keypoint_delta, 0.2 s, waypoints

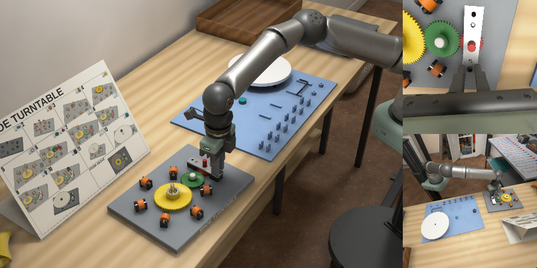R 34 942 1078, 0 100 0, 50 0 87, 17. Base. Camera 1003, -1 61 79, 100 1 0

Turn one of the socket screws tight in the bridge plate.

R500500500519500490482500509 B500500500
